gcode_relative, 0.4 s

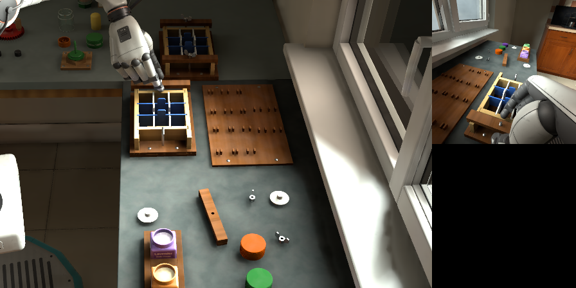R 598 234 69, 45 -9 -89, -20 -98 0, 18, tips 21 38 177, 21 94 178, 9 60 96, -14 57 87, -31 57 77. Base. Camera 273 -1226 1131, 25 72 -65, 96 -28 5

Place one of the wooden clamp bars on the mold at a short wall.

G91 G1 X0.1 Y-10.4 Z20.7 A-0.1 B0.1 C1.0 S19.9
M100 (index) 0.1 -1.6 0.7
M100 (middle) -0.9 -0.9 1.3
M100 (ring) 0.1 0.1 2.6
M100 (little) -0.3 -0.3 2.6
